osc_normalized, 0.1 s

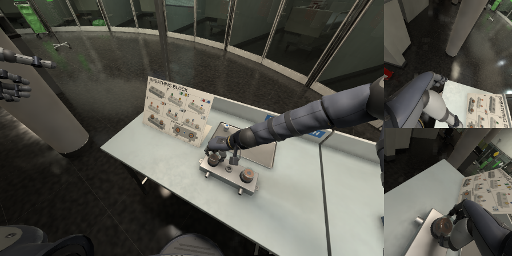R 488 -48 90, 1 1 -100, 38 92 1, 31, tips 15 14 125, 15 76 126, 7 44 74, -10 40 65, -21 39 59. L 393 410 508, 71 -27 -65, 6 -90 43, 96, tips 15 12 123, 21 -106 124, 4 -106 125, -13 -107 122, -28 -104 102. Base. Camera 129 11 661, 68 8 -73, 12 -99 0

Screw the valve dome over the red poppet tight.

[-0.003, 0.004, -0.001, 0.002, -0.002, -0.082, 0.69, 0.000, 0.000, 0.000, 0.000, 0.000, 0.000, 0.000, 0.000, 0.000, 0.000, 0.000, 0.000, 0.000, 0.000, 0.000, 0.000, 0.000, 0.000, 0.000, 0.000, 0.000, -1.00, 0.000, 0.000, 0.000, 0.000, 0.000, 0.000, 0.000, 0.000, 0.000, 0.000, 0.000, 0.000, 0.000, 0.000, 0.000, 0.000, 0.000, 0.000]
